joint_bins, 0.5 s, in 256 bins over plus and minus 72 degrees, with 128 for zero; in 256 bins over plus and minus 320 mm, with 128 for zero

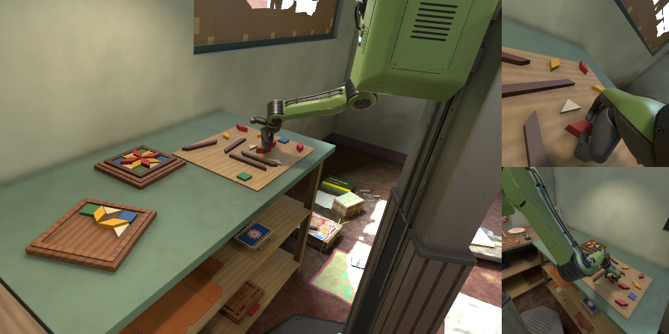R joints -14 39 84 -66 89, 328 -521 22, 0 -1 -100, 21 -98 1, 13, tips 17 26 106, 18 65 107, 6 44 73, -10 40 65. Torso joints 870. Base. Camera 246 685 572, 9 -88 -47, -98 -15 9

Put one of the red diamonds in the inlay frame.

125 131 136 122 131 0 128 129 128 128 127 128 128 128 126 128 128 126 128 128 128 128
